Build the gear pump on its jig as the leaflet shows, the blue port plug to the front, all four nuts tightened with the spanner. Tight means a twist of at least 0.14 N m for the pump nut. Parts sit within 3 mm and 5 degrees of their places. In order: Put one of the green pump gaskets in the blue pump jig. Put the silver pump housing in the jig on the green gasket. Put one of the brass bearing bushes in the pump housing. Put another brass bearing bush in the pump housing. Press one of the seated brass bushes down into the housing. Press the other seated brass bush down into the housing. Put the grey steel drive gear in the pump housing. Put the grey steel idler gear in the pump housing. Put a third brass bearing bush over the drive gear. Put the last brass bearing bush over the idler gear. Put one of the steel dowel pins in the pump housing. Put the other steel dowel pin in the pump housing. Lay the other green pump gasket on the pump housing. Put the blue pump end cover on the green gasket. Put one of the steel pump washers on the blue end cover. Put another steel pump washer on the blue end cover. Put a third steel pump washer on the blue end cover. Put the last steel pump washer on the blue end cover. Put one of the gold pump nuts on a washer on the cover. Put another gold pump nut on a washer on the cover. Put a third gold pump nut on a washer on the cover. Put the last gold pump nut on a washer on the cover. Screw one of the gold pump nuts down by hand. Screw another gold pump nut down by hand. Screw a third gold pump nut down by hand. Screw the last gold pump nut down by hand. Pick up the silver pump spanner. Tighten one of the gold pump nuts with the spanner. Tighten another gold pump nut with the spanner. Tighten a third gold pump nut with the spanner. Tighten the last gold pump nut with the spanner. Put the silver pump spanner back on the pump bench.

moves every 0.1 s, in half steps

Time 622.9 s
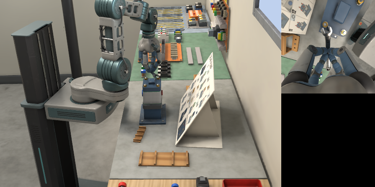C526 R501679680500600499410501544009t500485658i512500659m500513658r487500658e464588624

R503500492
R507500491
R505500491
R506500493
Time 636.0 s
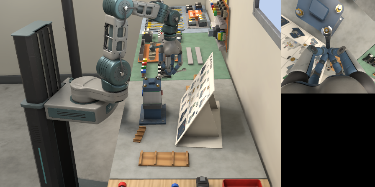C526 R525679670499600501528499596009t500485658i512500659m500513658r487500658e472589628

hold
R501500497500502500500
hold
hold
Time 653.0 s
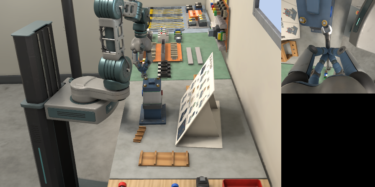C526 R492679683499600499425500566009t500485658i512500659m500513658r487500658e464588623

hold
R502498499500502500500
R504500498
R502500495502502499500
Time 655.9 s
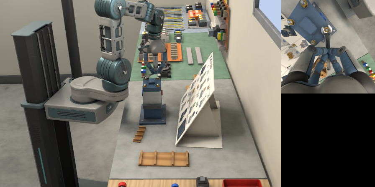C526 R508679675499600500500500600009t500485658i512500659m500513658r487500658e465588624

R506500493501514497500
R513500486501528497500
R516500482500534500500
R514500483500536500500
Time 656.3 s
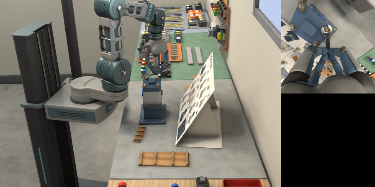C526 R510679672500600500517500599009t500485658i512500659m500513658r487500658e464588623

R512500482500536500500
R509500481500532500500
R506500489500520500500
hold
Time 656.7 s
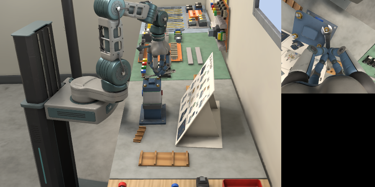C526 R512679669499600500538500592009t500485658i512500659m500513658r487500658e464588622

R502500499
hold
hold
R503500507500494500500
R509500516500488500500
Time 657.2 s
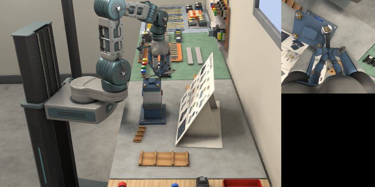C526 R512679670499600500537500593009t500485658i512500659m500513658r487500658e464588623

R517500523499488498500
R520498526499490498500
R506498530500480500500
R488498533502462499500
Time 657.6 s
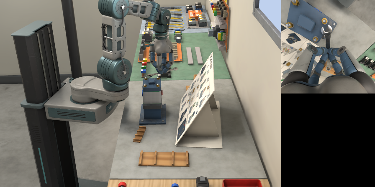C526 R515679675499600500527501596009t500485658i512500659m500513658r487500658e468588627

R472498536502448499500
R460498534500440500500
R454500530500436500500
R452500525500436500500
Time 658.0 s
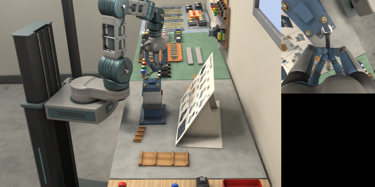C526 R507679683500600500484500599009t500485658i512500659m500513658r487500658e467588628

R451500519500438500500
R452500514500440500500
R457500507501450502500
R467500499501462502500
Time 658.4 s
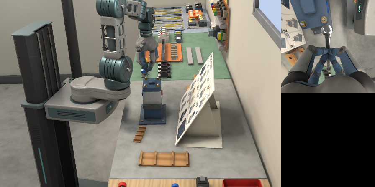C526 R497679686500600500444500583009t500485658i512500659m500513658r487500658e465588626

R481500491500478500500
R494500487500490500500
R500500489
hold
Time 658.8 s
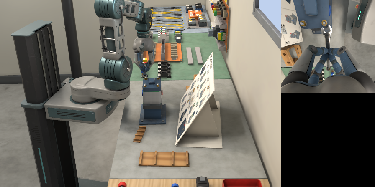C526 R495679684500600500435500576009t500485658i512500659m500513658r487500658e464588624

hold
hold
R498500501500496500500
R496500500500494500500
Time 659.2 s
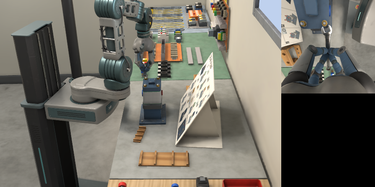C526 R495679684500600500434500575009t500485658i512500659m500513658r487500658e464588624

R494498501498492501500
R493498499498492501500
R494500501500492500500
R495500498500492500500
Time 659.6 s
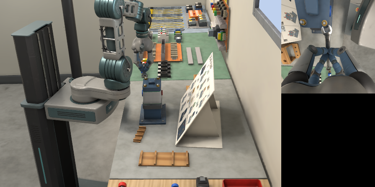C526 R493679684500600499430500571009t500485658i512500659m500513658r487500658e464588624

R495500498500490500500
R493500499500490500500
R495500498
R498500496
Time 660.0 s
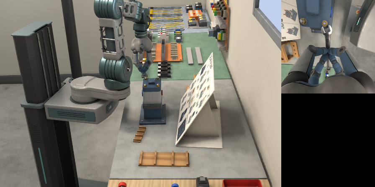C526 R492679683500600499426500567009t500485658i512500659m500513658r487500658e463588623

R503500492
R505500491
R502498490
R502498490
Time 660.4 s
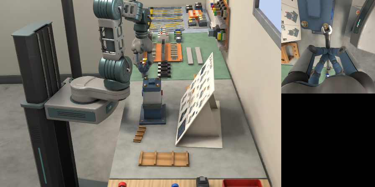C526 R493679681500600499426500567009t500485658i512500659m500513658r487500658e463588622

R502500490
R503500492
R502500495
hold
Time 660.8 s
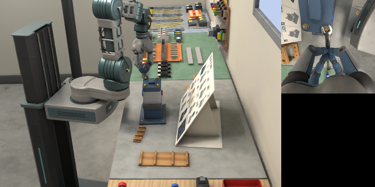C526 R493679680500600499426500567009t500485658i512500659m500513658r487500658e462588621

hold
hold
R513500499500518500500
R523500499500536500500
R528500499500544500500
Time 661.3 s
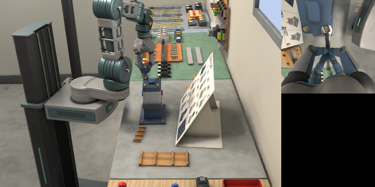C526 R496679680499600499436500576009t500485658i512500659m500513658r487500658e463588622

R527500497500544500500
R527500493500544500500
R528500490500544500500
R526500489500544500500
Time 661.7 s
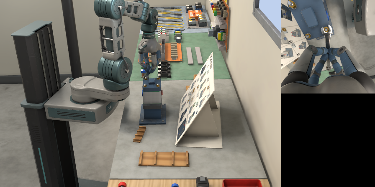C526 R502679678499600499464500593009t500485658i512500659m500513658r487500658e464588624

R525500487500544500500
R524500485501544497500
R522500484499540498500
R513500490500524500500
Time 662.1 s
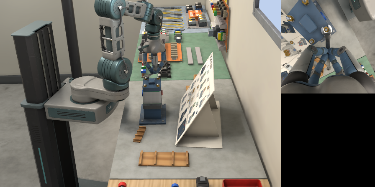C526 R507679676499600499496500600009t500485658i512500659m500513658r487500658e464588624

R505500496500508500500
hold
hold
R506500493500514500500
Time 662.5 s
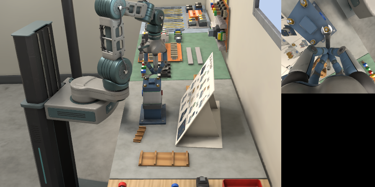C526 R507679675499600499500501600009t500485658i512500659m500513658r487500658e465588624

R513500486500528500500
R516500482500534500500
R514500481500536500500
R511500480499536498500
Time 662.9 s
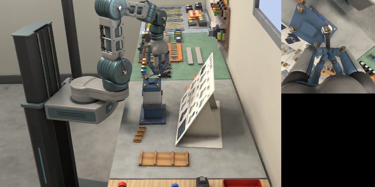C526 R510679672499600500523501597009t500485658i512500659m500513658r487500658e464588624

R509500481499532498500
R505500487500518500500
R502500495500506500500
hold
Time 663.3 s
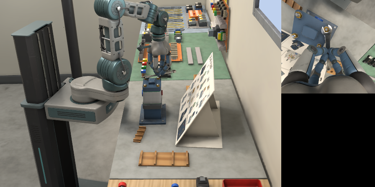C526 R512679669499600500538501592009t500485658i512500659m500513658r487500658e464588623

hold
R503500507500492500500
R509500516500488500500
R517498523500490500500
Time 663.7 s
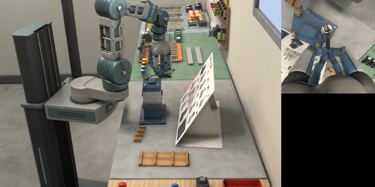C526 R513679671499600500534501594009t500485658i512500659m500513658r487500658e465588624

R520498526500492500500
R506498530500478500500
R486498534502460499500
R469498535502446499500
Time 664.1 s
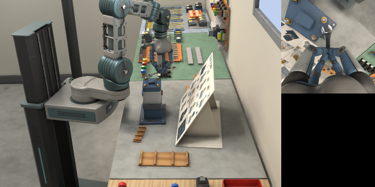C526 R514679677499600500518501598009t500485658i512500659m500513658r487500658e468588629

R460500534500440500500
R457500532500438500500
R453500527500438500500
R449498518500438500500
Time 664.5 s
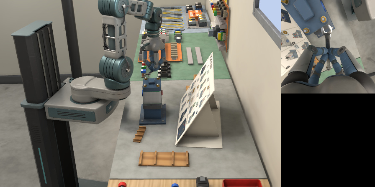C526 R505679684499600499473501596009t500485658i512500659m500513658r487500658e467588629

R451500512501440502500
R459500507501450502500
R467500499500462500500
R482500493500476500500
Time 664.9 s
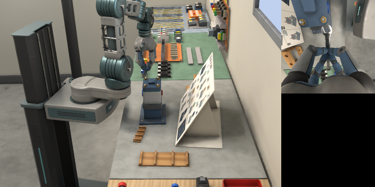C526 R495679686500600499439500579009t500485658i512500659m500513658r487500658e465588626

R493500488501490502500
R500500489501496502500
hold
hold
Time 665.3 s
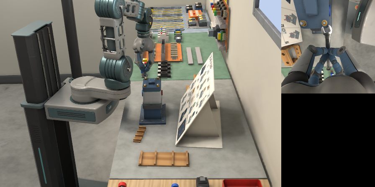C526 R495679684499600500434500576009t500485658i512500659m500513658r487500658e464588624

hold
R495498509500496500500
R487498514499492498500
R482498510499484498500
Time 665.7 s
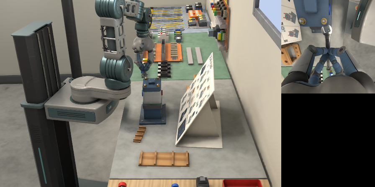C526 R493679685499600499432500574009t500485658i512500659m500513658r487500658e464588625

R482500499500480500500
R489500489500484500500
R498500486
R502500488
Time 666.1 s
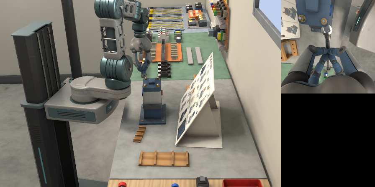C526 R491679684500600499425501566009t500485658i512500659m500513658r487500658e464588623

R502500495
hold
hold
hold
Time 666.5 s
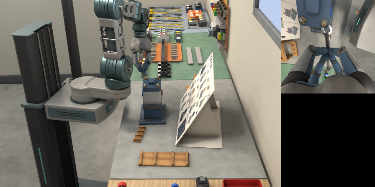C526 R491679683500600499425501566009t500485658i512500659m500513658r487500658e463588623

R499500498500498500500
hold
R502498499503498501500
R502498499
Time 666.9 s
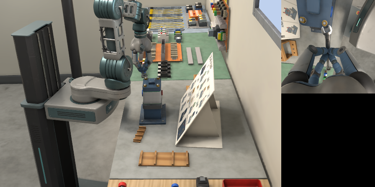C526 R492679683500600500424500565009t500485658i512500659m500513658r487500658e463588622

R502498495500498500500
R501500493
R503500492
R505500491
